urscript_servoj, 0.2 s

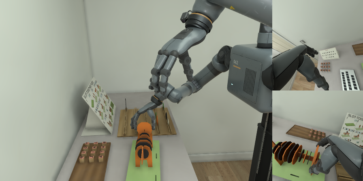R joints 21 41 -41 118 17 -75 83, 559 -108 151, 6 34 -94, 95 -31 -5, 83, tips 17 4 124, 28 92 125, 6 114 123, -18 108 119. L joints 99 96 -66 95 -95 91 -134, 539 333 533, 0 0 -100, -91 -42 0, 96, tips 17 13 122, 29 -106 123, 6 -107 125, -18 -107 121. Torso joints 771. Base. Camera 686 844 701, -9 -94 -34, -99 11 -4
servoj([0.3678, 0.7241, -0.7210, 2.0673, 0.2957, -1.3063, 1.4406]) # right
rq_move(34) # right
set_thumb([0.017, 0.004, 0.124]) # right
set_index([0.028, 0.092, 0.125]) # right
set_middle([0.006, 0.114, 0.123]) # right
set_ring([-0.018, 0.108, 0.119]) # right
servoj([1.7343, 1.6689, -1.1520, 1.6597, -1.6548, 1.5927, -2.3463]) # left
rq_move(0) # left
set_thumb([0.017, 0.013, 0.122]) # left
set_index([0.029, -0.106, 0.123]) # left
set_middle([0.006, -0.107, 0.125]) # left
set_ring([-0.018, -0.107, 0.121]) # left
set_torso([0.771])
set_base([0.000, 0.000, 0.0000])

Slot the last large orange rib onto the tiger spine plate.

servoj([0.3565, 0.7171, -0.7317, 2.0485, 0.2767, -1.2833, 1.4425]) # right
rq_move(44) # right
set_thumb([0.017, 0.006, 0.124]) # right
set_index([0.028, 0.090, 0.125]) # right
set_ring([-0.018, 0.107, 0.119]) # right
